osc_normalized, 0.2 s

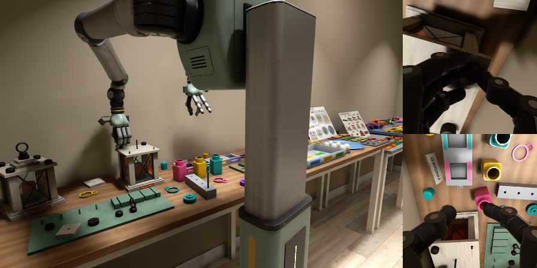R 478 -199 324, -1 0 -100, -100 7 1, 29, tips 0 -24 145, 23 102 129, 0 23 146, -23 101 131. L 630 136 190, 0 0 -100, 99 14 0, 18, tips 0 16 144, 23 -11 144, 0 -20 147, -23 -11 144. Base. Camera -417 543 426, 74 -65 -18, -66 -75 -2

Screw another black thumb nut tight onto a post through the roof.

[0.000, 0.000, 0.000, 0.000, 0.000, 0.000, 0.53, 0.000, 0.000, 0.000, 0.000, 0.000, 0.000, 0.000, 0.000, 0.000, 0.000, 0.000, 0.000, -0.001, -0.003, 0.001, -0.002, 0.001, -0.659, 0.95, 0.000, -0.007, 0.000, 0.000, 0.000, 0.000, 0.000, 0.006, -0.006, 0.000, 0.000, 0.000, 0.000, 0.000, 0.000]
